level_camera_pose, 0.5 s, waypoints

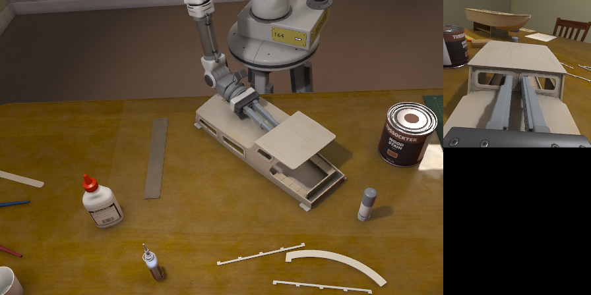R 64 833 800, 62 20 -76, -77 0 -64, 15. Camera 942, -7 75 66, 100 9 0
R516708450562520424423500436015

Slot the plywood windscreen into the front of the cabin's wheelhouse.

R516709450562521424423500436026
